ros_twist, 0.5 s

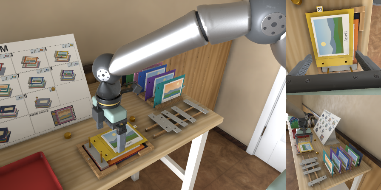R 512 417 51, 0 0 -100, -100 1 0, 110. Camera 51 685 536, 65 -54 -53, -61 -79 6

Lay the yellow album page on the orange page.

twist: {linear: {x: 0.001, y: 0.002, z: -0.035}, angular: {x: 0.00, y: 0.00, z: 0.00}}
gripper: {position: 0.097}
